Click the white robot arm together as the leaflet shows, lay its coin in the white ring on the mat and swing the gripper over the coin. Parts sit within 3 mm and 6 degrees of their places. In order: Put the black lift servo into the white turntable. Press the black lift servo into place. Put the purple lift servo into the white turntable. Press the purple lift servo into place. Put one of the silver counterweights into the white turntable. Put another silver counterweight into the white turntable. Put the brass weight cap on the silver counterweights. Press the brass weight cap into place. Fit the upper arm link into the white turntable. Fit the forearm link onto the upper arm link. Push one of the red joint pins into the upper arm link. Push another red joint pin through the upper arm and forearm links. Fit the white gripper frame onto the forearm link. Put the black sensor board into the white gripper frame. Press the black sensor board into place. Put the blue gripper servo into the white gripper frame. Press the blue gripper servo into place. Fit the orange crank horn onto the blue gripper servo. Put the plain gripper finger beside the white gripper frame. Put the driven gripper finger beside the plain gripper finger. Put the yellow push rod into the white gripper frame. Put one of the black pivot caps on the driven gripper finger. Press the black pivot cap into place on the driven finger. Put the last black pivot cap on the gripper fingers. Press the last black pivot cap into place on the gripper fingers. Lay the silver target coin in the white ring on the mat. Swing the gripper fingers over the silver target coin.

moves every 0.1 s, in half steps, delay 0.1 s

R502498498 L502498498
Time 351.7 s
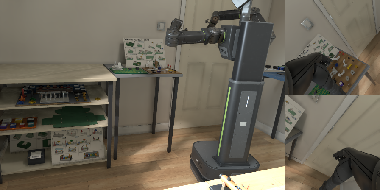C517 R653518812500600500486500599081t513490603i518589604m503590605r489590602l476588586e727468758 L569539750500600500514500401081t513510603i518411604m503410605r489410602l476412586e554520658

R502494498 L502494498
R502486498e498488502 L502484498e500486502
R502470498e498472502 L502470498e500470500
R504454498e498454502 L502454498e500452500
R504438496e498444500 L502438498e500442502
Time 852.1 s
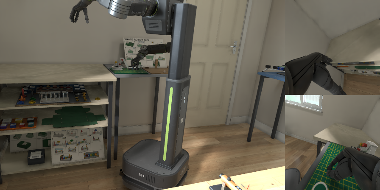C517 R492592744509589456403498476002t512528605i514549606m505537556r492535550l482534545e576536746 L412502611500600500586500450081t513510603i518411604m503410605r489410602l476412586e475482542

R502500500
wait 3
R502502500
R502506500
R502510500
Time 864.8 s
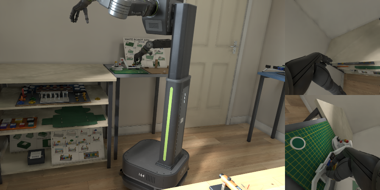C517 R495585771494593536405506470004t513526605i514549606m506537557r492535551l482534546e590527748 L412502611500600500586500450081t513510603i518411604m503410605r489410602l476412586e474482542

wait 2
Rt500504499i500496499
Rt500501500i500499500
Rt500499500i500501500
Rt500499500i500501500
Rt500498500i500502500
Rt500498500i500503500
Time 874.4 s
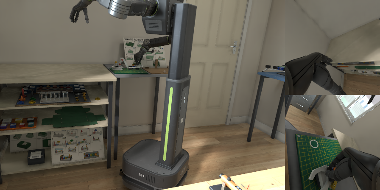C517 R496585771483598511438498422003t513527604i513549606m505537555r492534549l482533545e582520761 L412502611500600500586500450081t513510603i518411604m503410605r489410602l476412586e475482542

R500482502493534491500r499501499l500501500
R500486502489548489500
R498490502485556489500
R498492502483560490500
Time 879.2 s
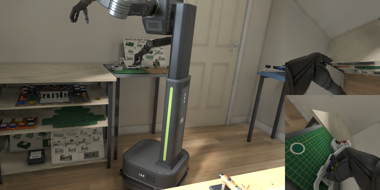C517 R496585770492598517405498469011t512522605i513554606m505537556r491535549l482534545e589519758 L412502611500600500586500450081t513510603i518411604m503410605r489410602l476412586e475482542

Rr500500503
R502496498t500501500m500500502l500500501
R502492498m500500502l500500501
R500486498r500500502l500500501
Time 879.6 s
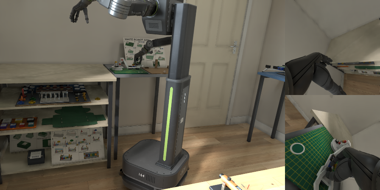C517 R496585770492598517405498469010t512524605i513555606m505537559r491535553l482532548e589519758 L412502611500600500586500450081t513510603i518411604m503410605r489410602l476412586e474482542

R498480500m500500502
R490482497m500500502l500500501
R484486496r500499501
R482494496
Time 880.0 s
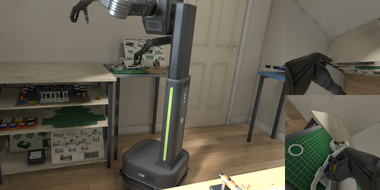C517 R495582770492598517405498469010t512524605i513555606m505537561r491535554l482532549e589518758 L412502611500600500586500450081t513510603i518411604m503410605r489410602l476412586e474482542

R484500496m500500501l501501501
R492508497
R496514498
R500518498
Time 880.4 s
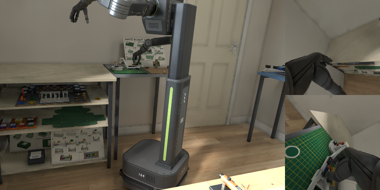C517 R492583770493598517405498469010t512524605i513555606m505537562r492534555l482533550e587520758 L412502611500600500586500450081t513510603i518411604m503410605r489410602l476412586e474482542

R502522498
hold
R502518502
R500508504t503502500
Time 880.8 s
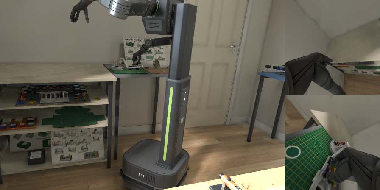C517 R493583769492598518405498469011t510523604i513555606m505537562r492534555l482533550e587521758 L412501610500600500586500450081t513510603i518411604m503410605r489410602l476412586e475482542

R500496504
R500488504t504502500
R500482502t504503500
hold
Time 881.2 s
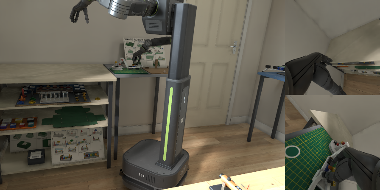C517 R492583770493598518405499469010t513524604i513555606m505537562r492534555l482533550e587520758 L412502611500600500586500450081t513510603i518411604m503410605r489410602l476412586e475482542

Rt499500500
R504494498
hold
hold
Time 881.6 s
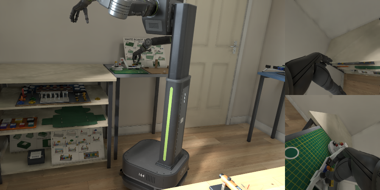C517 R492581769492598517405498469009t513525604i513555606m505537562r492534555l482533550e587519758 L412501611500600500586500450081t513510603i518411604m503410605r489410602l476412586e475482542

hold
hold
Re500526478
Re498550454
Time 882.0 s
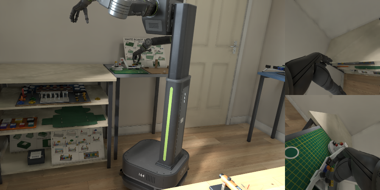C517 R492581770492598517405498469009t513524604i513555606m505537562r492534555l482533550e587519759 L412502611500600500586500450081t513510603i518411604m503410605r489410602l476412586e474482542

Re495572431
Re486578420
Re478580416
Re477564427
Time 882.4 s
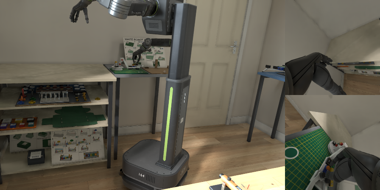C517 R492581770492598517405498468009t513524604i513555606m505537562r492534555l482533550e587528750 L412501611500600500586500450081t513510603i518411604m503410605r489410602l476412586e474482542

hold
hold
hold
hold
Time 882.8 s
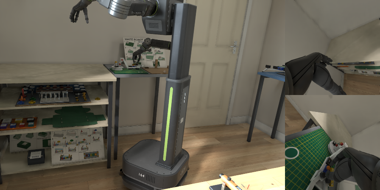C517 R492581770492598517405498469009t513524604i513555606m505537562r492534555l482533550e584536741 L412502611500600500586500450081t513510603i518411604m503410605r489410602l476412586e475482542

hold
R510492497500496500500t500501500i500496499
R520484496498490500500t500506499i501491498m500500499l500500499
R545480490498476500500t500501500i500498499m500499500l499500500
R566482486496464500500t501506498i501494498l500500499e551462517
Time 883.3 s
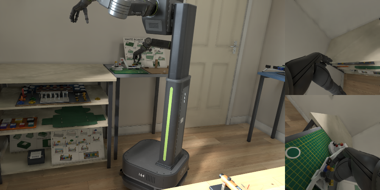C517 R494580769492598517406498466004t513527604i513550605m505537562r492534555l482533550e585535742 L412502611500600500586500450081t513510603i518411604m503410605r489410602l476412586e475482542

R588486482494450497500t500498501i500503501m500500501l500500501e558450520
R600490479492440495500e558446522
R603492478492432495500i499504501
R603494478492430495500e545434534
